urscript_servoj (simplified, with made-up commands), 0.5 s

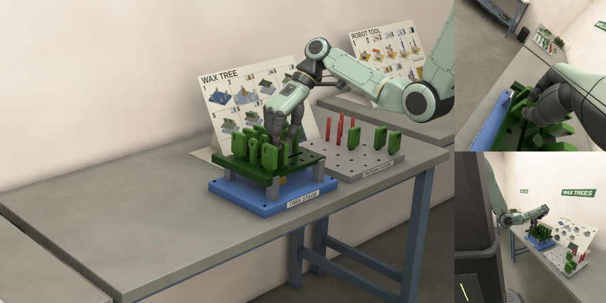R joints 63 14 90 41 -97 -78, 415 -356 150, 7 1 -100, 92 38 7, 0, tips 20 43 148, 22 71 149, 8 54 77, -13 51 68. Torso joints 824. Base. Camera 1071 1332 863, -26 -89 -38, -96 28 2
servoj([1.1032, 0.2411, 1.5663, 0.7140, -1.6880, -1.3644])
rq_move(254)
set_thumb([0.020, 0.043, 0.148])
set_index([0.022, 0.071, 0.149])
set_middle([0.008, 0.054, 0.077])
set_ring([-0.013, 0.051, 0.068])
set_torso([0.824])
set_base([0.000, 0.000, 0.0000])

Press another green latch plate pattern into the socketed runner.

servoj([1.1025, 0.2424, 1.5268, 0.7106, -1.6606, -1.3879])
rq_move(255)
set_thumb([0.024, 0.070, 0.137])
set_index([0.027, 0.043, 0.138])
set_middle([0.008, 0.054, 0.076])
